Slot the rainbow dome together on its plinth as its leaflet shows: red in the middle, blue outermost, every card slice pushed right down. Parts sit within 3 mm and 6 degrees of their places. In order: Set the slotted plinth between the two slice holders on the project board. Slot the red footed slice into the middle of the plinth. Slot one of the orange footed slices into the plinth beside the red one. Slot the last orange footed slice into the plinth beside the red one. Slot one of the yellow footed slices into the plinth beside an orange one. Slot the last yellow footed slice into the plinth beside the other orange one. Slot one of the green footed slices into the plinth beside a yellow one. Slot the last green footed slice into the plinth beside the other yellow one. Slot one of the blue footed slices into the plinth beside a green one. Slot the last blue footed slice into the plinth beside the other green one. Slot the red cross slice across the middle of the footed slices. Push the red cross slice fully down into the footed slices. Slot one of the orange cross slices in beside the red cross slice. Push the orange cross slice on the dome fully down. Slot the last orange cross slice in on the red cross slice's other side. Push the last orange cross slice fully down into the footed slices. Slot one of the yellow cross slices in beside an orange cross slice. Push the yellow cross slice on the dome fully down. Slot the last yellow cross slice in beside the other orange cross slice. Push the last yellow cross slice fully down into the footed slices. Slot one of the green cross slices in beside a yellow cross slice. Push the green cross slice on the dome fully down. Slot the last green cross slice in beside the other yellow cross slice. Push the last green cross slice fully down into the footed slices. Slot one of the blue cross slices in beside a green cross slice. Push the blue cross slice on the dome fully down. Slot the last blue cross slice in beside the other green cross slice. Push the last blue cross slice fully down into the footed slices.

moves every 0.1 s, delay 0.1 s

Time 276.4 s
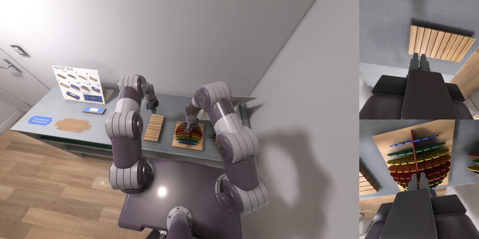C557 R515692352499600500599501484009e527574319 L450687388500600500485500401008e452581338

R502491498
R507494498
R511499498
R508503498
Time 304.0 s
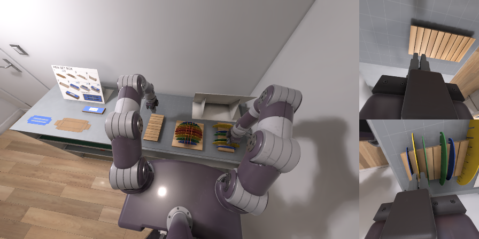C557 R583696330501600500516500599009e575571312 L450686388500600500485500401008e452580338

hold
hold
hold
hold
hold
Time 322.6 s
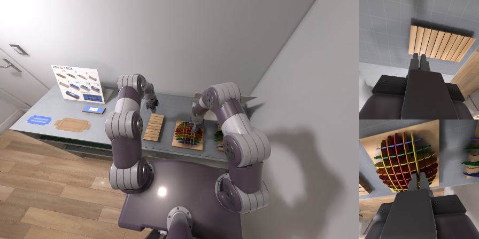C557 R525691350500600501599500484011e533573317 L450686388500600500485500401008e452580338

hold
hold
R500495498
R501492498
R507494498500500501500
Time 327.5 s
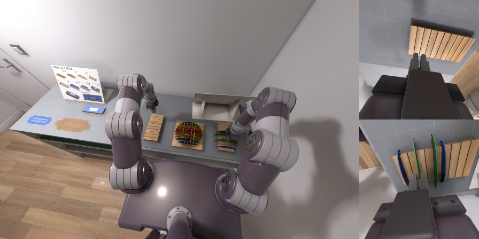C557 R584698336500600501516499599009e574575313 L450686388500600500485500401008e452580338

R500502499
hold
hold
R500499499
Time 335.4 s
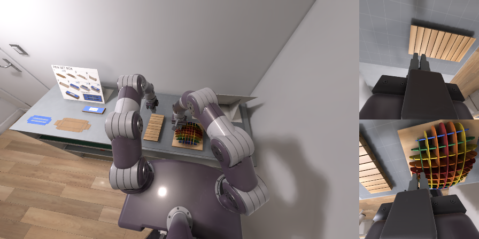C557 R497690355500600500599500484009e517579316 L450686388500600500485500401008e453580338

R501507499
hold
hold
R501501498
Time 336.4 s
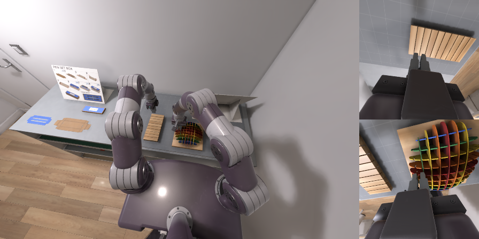C557 R497691355499600500599501484009e518579316 L450686388500600500485500401008e453580338

R536494496500478500500
R545497495500472500500
R550499495500469499500
R551500495500468499500
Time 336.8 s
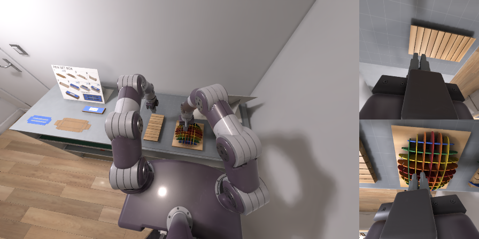C557 R511689354499600500599501514009e526574316 L450686388500600500485500401008e453580338

R550500494500468499500
R550499494500468499500
R551499494500468499500
R551499495500468499500
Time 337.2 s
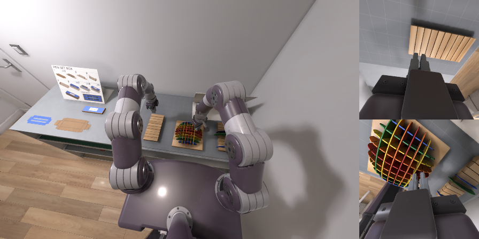C557 R532689352499600501582500557009e538571317 L450686388500600500485500401008e452580338

R551500495500468499500
R552500495500468499500
R553501495500470499500
R555504494500474499500
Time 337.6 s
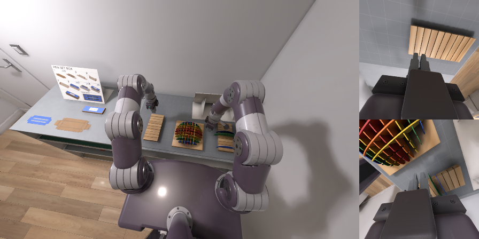C557 R550689351500600501552500585009e552570317 L450686388500600500485500401008e452580338

R555509494500480499500
R553512495500486499500
R544512496500493499500
R533510497
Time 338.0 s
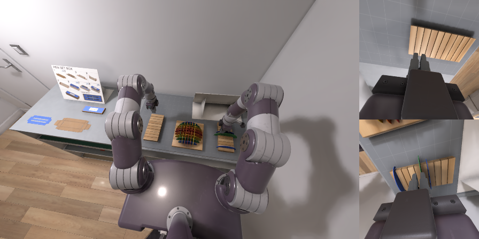C557 R576692348499600500518500598009e567573316 L450686388500600500485500401008e452580338

R520506498
R510503499
R504501499
hold
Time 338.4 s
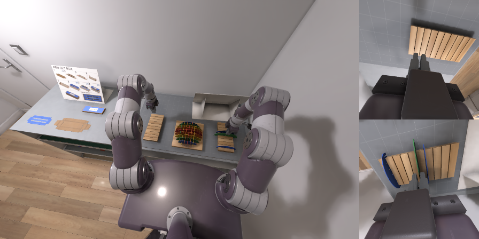C557 R585696348500600500516500599009e573576316 L450686388500600500485500401008e452580338

hold
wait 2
R499499499
hold
hold
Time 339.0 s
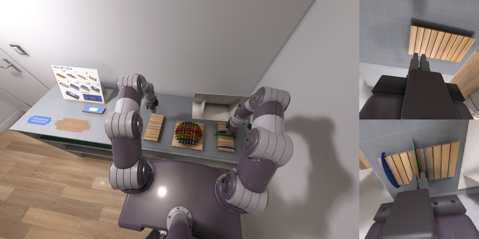C557 R586696348500600500516499599009e574577316 L450686388500600500485500401008e452580338

hold
R499504499500499500500
R499508499
R499508499
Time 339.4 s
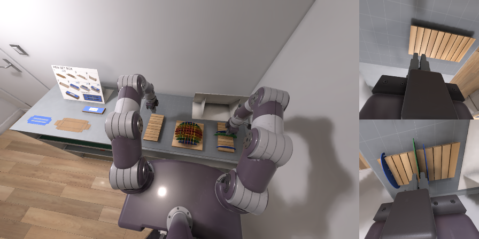C557 R585697348500600500515500599009e574577317 L450686388500600500485500401008e452580338

R500505500
hold
hold
hold
R499499498501500500491
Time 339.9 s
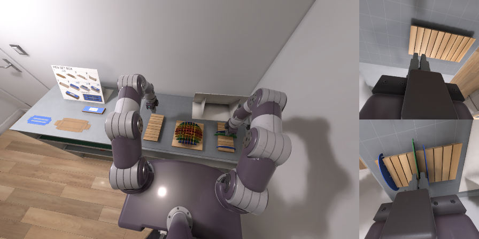C557 R585699348501600500515500599009e574579317 L450686388500600500485500401008e452580338

hold
R500499499500500500500
hold
R500495499
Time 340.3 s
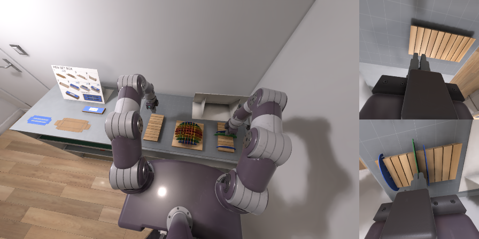C557 R585699348501600501515499599001e574579317 L450686388500600500485500401008e452580338

R500488499
R497476499
R492463500
R485458500500504500500
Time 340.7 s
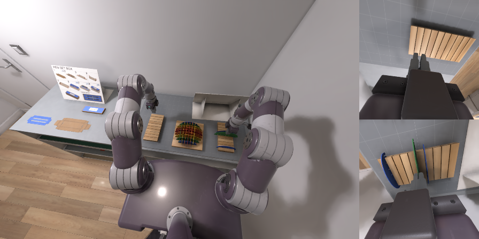C557 R585694348501600501515499599001e573575316 L450686388500600500485500401008e452580338

R476460501500510500500
R470470501499517500500
R467484500499524501500
R466494500500529501500
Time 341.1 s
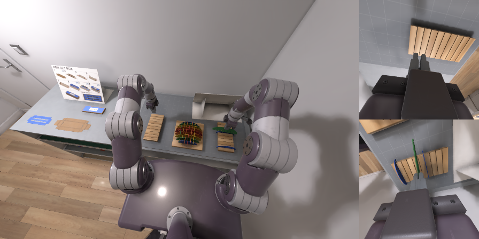C557 R576679349501600501528499596001e565563311 L450686388500600500485500401008e452580338

R466499500500530501500
R466499500500531501500
R466499499500531501500
R466499499500530501500
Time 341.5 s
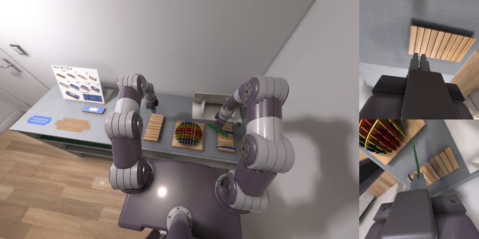C557 R562677349501600501566499575001e556561310 L450686388500600500485500401008e452580338

R466500500500530501500
R466500500500530501500
R466500500500531501500
R466499499500531501500
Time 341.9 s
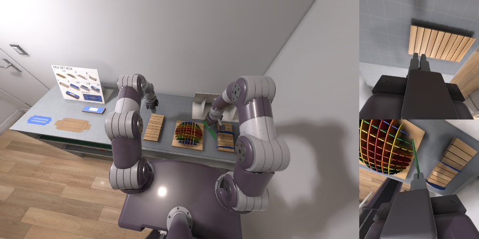C557 R548677349500600501592500540001e548561311 L450686388500600500485500401008e452580338

R467500499500530501500
R471501499500526501500
R478502500500520501500
R485503500500514501500
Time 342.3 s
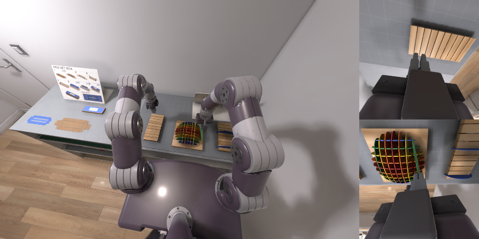C557 R534678349500600500600500498001e540562311 L450686388500600500485500401008e453580338

R492504499500508500500
R497503499
hold
R500499499501500501500
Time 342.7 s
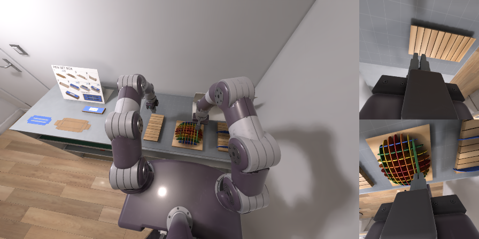C557 R529679350500600500599500484001e537563312 L450686388500600500485500401008e452580338

hold
hold
hold
hold
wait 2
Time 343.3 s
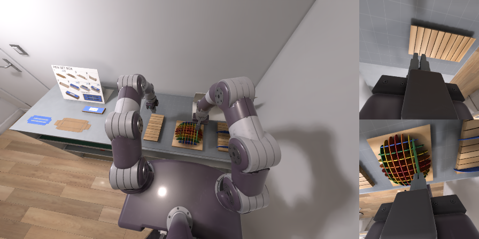C557 R529679350499600501599501484001e537563311 L450686388500600500485500401008e452580338

hold
R502501499
R504503499500501500500
R503505499
R501506499
R501508499
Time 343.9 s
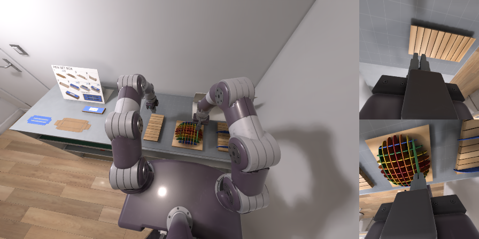C557 R530681350499600501599501483001e538564312 L450686388500600500485500401008e452580338

R501510499
R501511499
R500510499
R500510498
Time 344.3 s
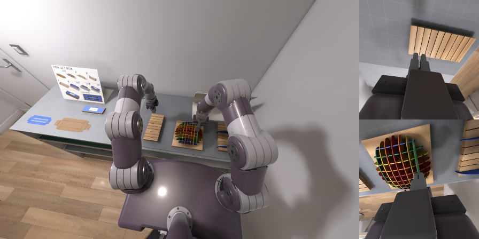C557 R530685350499600501599501483001e538567314 L450686388500600500485500401008e452580338

R501510499
R501510499
R501510499
R500508499
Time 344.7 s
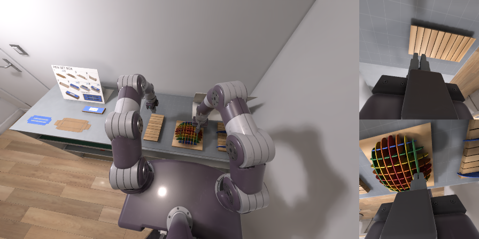C557 R530690350499600501599501483001e537571316 L450686388500600500485500401008e452580338

R500505499
R500502499
hold
hold
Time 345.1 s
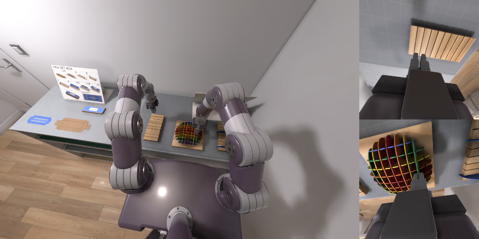C557 R530692350499600500599501483001e537573317 L450686388500600500485500401008e452580338

R501499499500500500510
R501499499500500500508
hold
hold
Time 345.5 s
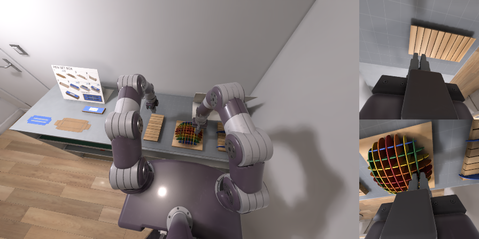C557 R530692350499600500599501483009e537573317 L450686388500600500485500401008e452580338

hold
R500495499
R501492498
R505494498
R508498497
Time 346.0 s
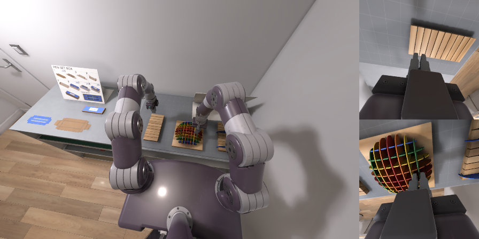C557 R530691350499600501599501483009e537572317 L450686388500600500485500401008e452580338

R508500497
R506501498
R504505499
R501509499
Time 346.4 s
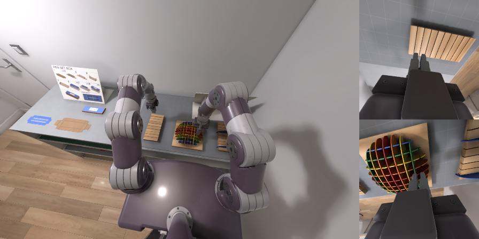C557 R533691349499600500599501483009e539571317 L450686388500600500485500401008e452580338

R500508498
R500505498
R501502499
hold
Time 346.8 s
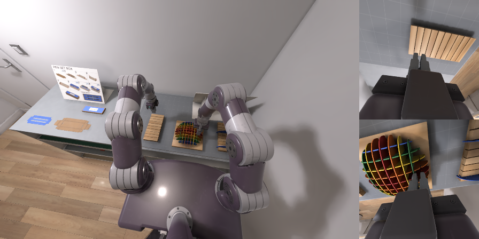C557 R533694349499600500599501483009e539574318 L450686388500600500485500401008e452580338

hold
hold
R501494499
R501487499500499500500
R504485497500495500500
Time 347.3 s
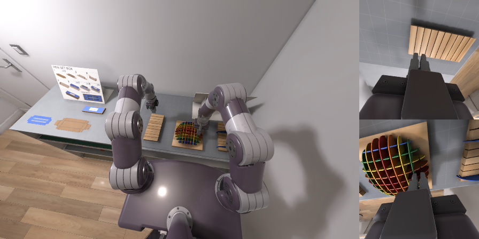C557 R533693349499600500599501483009e539573318 L450686388500600500485500401008e452580338

R509489493500489500500
R517494490500482500500
R523498488500475500500
R526500486500471499500
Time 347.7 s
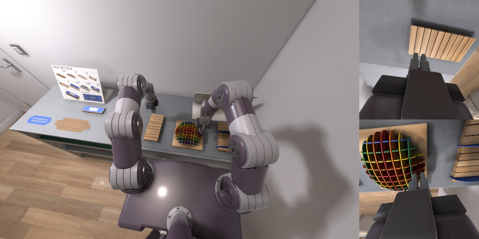C557 R537689347499600501600501499009e542569315 L450686388500600500485500401008e453580338

R527499485500470499500
R526499485499470500500
R526499486500470500500
R527499485500469499500
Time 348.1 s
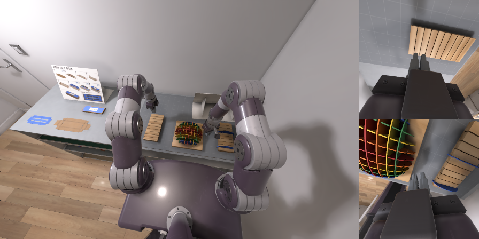C557 R548689342499600500591500541009e549567314 L450686388500600500485500401008e452580338

R527499485500469499500
R526499486500470499500
R526500486500470500500
R528501485500470500500
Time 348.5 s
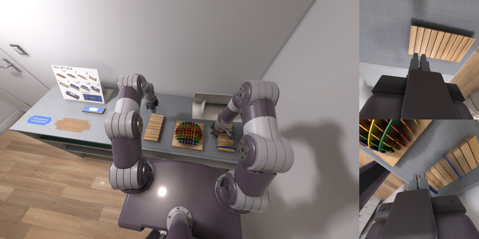C557 R559689336500600501564500577009e556565312 L450686388500600500485500401008e452580338

R530503483500470499500
R534511481500474499500
R536518481500480499500
R530519484500488499500
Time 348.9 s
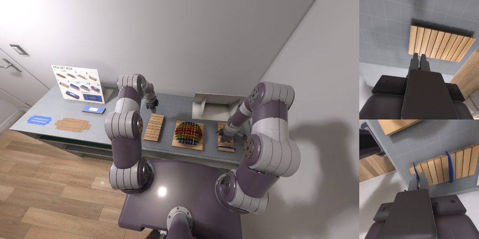C557 R572691329500600500527500596009e566567310 L450686388500600500485500401008e452580338

R521515488500494499500
R512509493
R506505497
Re506501506
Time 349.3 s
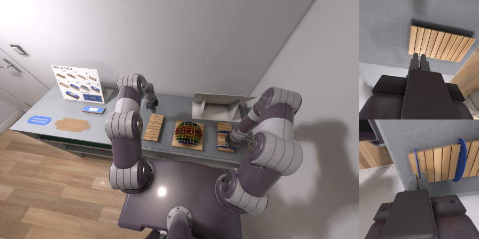C557 R581698324501600500515500599009e575572310 L450686388500600500485500401008e452580338

hold
R500499499
hold
hold
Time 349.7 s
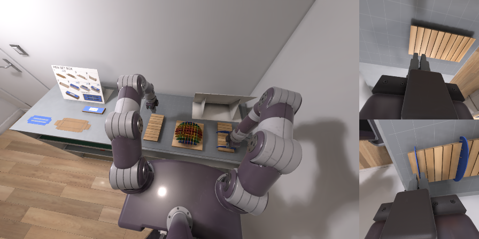C557 R582698324501600500515500599009e576572311 L450686388500600500485500401008e452580338

R500505499
R500509499
R500509500
R500506500
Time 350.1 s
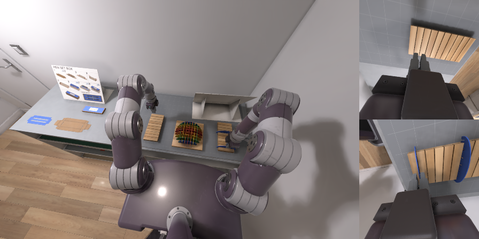C557 R582700324501600500515500599009e576574311 L450686388500600500485500401008e452580338

hold
hold
hold
R500499499500500501491
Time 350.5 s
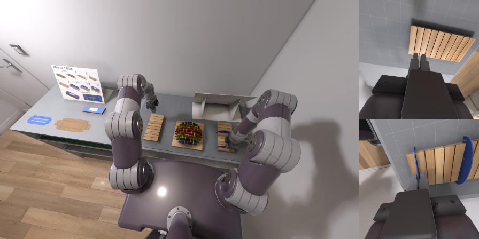C557 R582702324501600500515500599009e576576312 L450686388500600500485500401008e452580338

hold
hold
hold
R500496499
